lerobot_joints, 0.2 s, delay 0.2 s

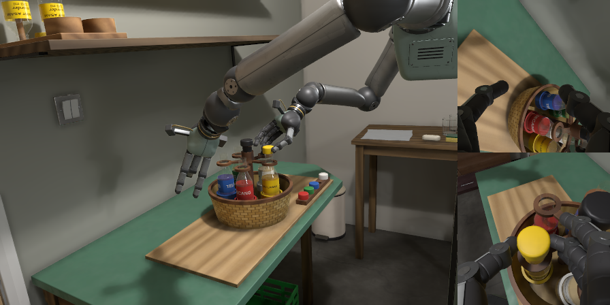R joints 25 19 -49 108 -41 -39 136, 494 140 257, 38 72 -58, 89 -46 1, 30, tips 0 -24 144, 23 38 153, 0 23 146, -23 37 152. L joints 97 82 -123 97 -15 10 -132, 613 437 302, 67 -38 -64, 23 -71 66, 58, tips 0 38 145, 23 -101 131, 0 -37 147, -23 -102 129. Torso joints 919. Camera 106 1218 564, 43 -86 -26, -90 -42 -9
{"right_j1.pos": 25.5, "right_j2.pos": 18.8, "right_j3.pos": -49.5, "right_j4.pos": 107.6, "right_j5.pos": -41.3, "right_j6.pos": -38.6, "right_j7.pos": 136.3, "right_grip.pos": 23, "right_thumb_x.pos": 0.0, "right_thumb_y.pos": -24.4, "right_thumb_z.pos": 144.0, "right_index_x.pos": 23.0, "right_index_y.pos": 38.2, "right_index_z.pos": 152.7, "right_middle_x.pos": 0.0, "right_middle_y.pos": 22.9, "right_middle_z.pos": 146.0, "right_ring_x.pos": -23.0, "right_ring_y.pos": 36.6, "right_ring_z.pos": 151.8, "left_j1.pos": 97.1, "left_j2.pos": 82.3, "left_j3.pos": -122.6, "left_j4.pos": 97.2, "left_j5.pos": -15.4, "left_j6.pos": 10.5, "left_j7.pos": -132.4, "left_grip.pos": 46, "left_thumb_x.pos": 0.0, "left_thumb_y.pos": 38.5, "left_thumb_z.pos": 144.7, "left_index_x.pos": 23.0, "left_index_y.pos": -101.0, "left_index_z.pos": 130.7, "left_middle_x.pos": 0.0, "left_middle_y.pos": -36.9, "left_middle_z.pos": 146.9, "left_ring_x.pos": -23.0, "left_ring_y.pos": -102.4, "left_ring_z.pos": 129.2, "t1.pos": 918.6}

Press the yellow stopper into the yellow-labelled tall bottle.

{"right_j1.pos": 24.9, "right_j2.pos": 18.7, "right_j3.pos": -50.0, "right_j4.pos": 105.9, "right_j5.pos": -39.8, "right_j6.pos": -37.8, "right_j7.pos": 134.4, "right_grip.pos": 12, "right_thumb_x.pos": 0.0, "right_thumb_y.pos": 6.6, "right_thumb_z.pos": 129.1, "right_index_x.pos": 23.0, "right_index_y.pos": 37.8, "right_index_z.pos": 152.7, "right_middle_x.pos": 0.0, "right_middle_y.pos": -24.1, "right_middle_z.pos": 117.1, "right_ring_x.pos": -23.0, "right_ring_y.pos": 36.2, "right_ring_z.pos": 151.8, "left_j1.pos": 96.9, "left_j2.pos": 81.8, "left_j3.pos": -122.6, "left_j4.pos": 96.6, "left_j5.pos": -15.2, "left_j6.pos": 10.8, "left_j7.pos": -132.2, "left_grip.pos": 46, "left_thumb_x.pos": 0.0, "left_thumb_y.pos": 39.5, "left_thumb_z.pos": 144.7, "left_index_x.pos": 23.0, "left_index_y.pos": -103.2, "left_index_z.pos": 128.5, "left_middle_x.pos": 0.0, "left_middle_y.pos": -37.6, "left_middle_z.pos": 146.9, "left_ring_x.pos": -23.0, "left_ring_y.pos": -101.8, "left_ring_z.pos": 129.9, "t1.pos": 918.1}
